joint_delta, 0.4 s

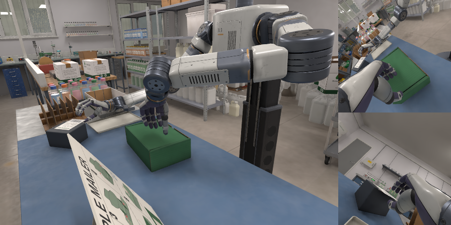R joints 32 21 -15 49 -29 35 55, 755 -259 85, 80 38 -47, 42 20 88, 29, tips 15 25 124, 21 69 125, 4 69 125, -13 68 121, -27 70 109. L joints 77 48 -87 90 -65 66 123, 518 166 143, -10 1 -99, 2 100 0, 47, tips 15 -16 124, 21 -78 125, 4 -78 126, -12 -78 122, -28 -80 109. Torso joints 777. Base. Camera 743 761 428, -37 -86 -35, -91 41 -5

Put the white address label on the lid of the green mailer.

R559464501395499535465490t500504499i500495500m500494500r500494500l500495500 L500500500500500500500499t500500500i500500500r500500500l500500500 B500500500
